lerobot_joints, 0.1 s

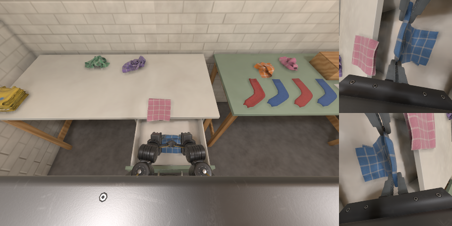R joints -12 5 -39 110 29 -53 -88, 406 -68 811, 64 21 -74, 75 0 66, 11. L joints -7 7 -49 109 38 -54 -85, 406 49 812, 65 -21 -73, -75 0 -66, 4. Torso joints 845. Base. Head 0 57. Camera 120 0 1527, 54 0 -84, 0 -100 0
{"right_j1.pos": -12.0, "right_j2.pos": 4.9, "right_j3.pos": -39.3, "right_j4.pos": 110.5, "right_j5.pos": 29.5, "right_j6.pos": -53.1, "right_j7.pos": -87.7, "right_grip.pos": 10, "left_j1.pos": -7.2, "left_j2.pos": 7.2, "left_j3.pos": -48.8, "left_j4.pos": 108.7, "left_j5.pos": 37.9, "left_j6.pos": -53.9, "left_j7.pos": -85.3, "left_grip.pos": 3, "t1.pos": 844.9, "forward.pos": 0.0, "left.pos": 0.0, "turn_left.pos": 0.0, "pan.pos": 0.1, "tilt.pos": 57.2}

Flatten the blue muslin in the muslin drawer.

{"right_j1.pos": -13.4, "right_j2.pos": 5.4, "right_j3.pos": -40.2, "right_j4.pos": 114.0, "right_j5.pos": 31.5, "right_j6.pos": -50.6, "right_j7.pos": -90.6, "right_grip.pos": 6, "left_j1.pos": -8.0, "left_j2.pos": 7.8, "left_j3.pos": -50.5, "left_j4.pos": 112.1, "left_j5.pos": 41.4, "left_j6.pos": -51.3, "left_j7.pos": -89.1, "left_grip.pos": 6, "t1.pos": 845.3, "forward.pos": 0.0, "left.pos": 0.0, "turn_left.pos": 0.0, "pan.pos": 0.1, "tilt.pos": 57.2}
